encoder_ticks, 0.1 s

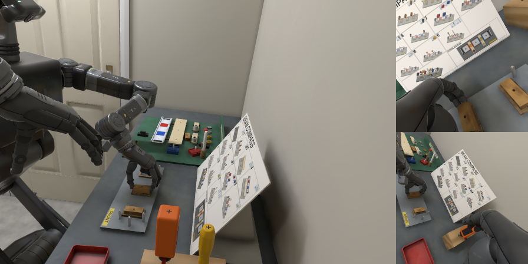R joints 110 55 -70 70 108 -93 -28, 521 -344 327, 0 0 -100, 63 78 0, 96, tips 15 -12 123, 21 106 124, 4 106 125, -13 107 122, -28 104 102. L joints 85 17 -91 102 40 -90 104, 509 -9 38, 9 -10 -99, -96 -27 -6, 48, tips 16 -13 124, 24 -76 125, 7 -77 125, -10 -43 56, -22 -42 51. Torso joints 268. Base. Camera 846 -651 593, -23 87 -43, 94 31 11
3301,2673,1254,2841,3275,986,1728,96,15,-12,123,21,106,124,4,106,125,-13,107,122,-28,104,102,3015,2238,1008,3209,2509,1020,3230,48,16,-13,124,24,-76,125,7,-77,125,-10,-43,56,-22,-42,51,268,0,0,2048

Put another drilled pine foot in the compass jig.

3301,2673,1254,2842,3275,987,1729,96,15,-12,123,21,106,124,4,106,125,-13,107,122,-28,104,102,3013,2243,1008,3219,2507,1017,3233,34,17,-37,120,23,-64,123,6,-65,122,-10,-43,56,-22,-42,51,268,0,0,2048
